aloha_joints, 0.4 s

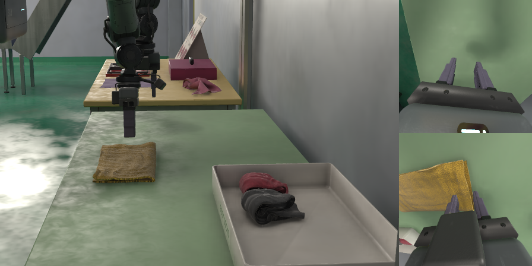R joints 92 -24 -120 78 -69 9 12, 345 124 851, 0 -16 -99, 0 99 -16, 37. L joints 109 63 -126 122 -69 -3 56, 381 334 922, 0 0 -100, 100 1 0, 44. Torso joints 431. Base. Camera 438 -1554 1260, 6 97 -24, 100 -6 0
[1.897, 1.106, -2.206, 2.124, -1.202, -0.057, 0.973, 0.46, 1.601, -0.411, -2.087, 1.362, -1.212, 0.165, 0.207, 0.39, 0.431, 0.000, 0.000, 0.000]

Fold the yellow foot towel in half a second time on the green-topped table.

[1.902, 1.106, -2.204, 2.126, -1.207, -0.054, 0.976, 0.46, 1.394, -0.407, -1.987, 1.195, -1.381, -0.016, 0.065, 0.39, 0.428, 0.000, 0.000, 0.000]
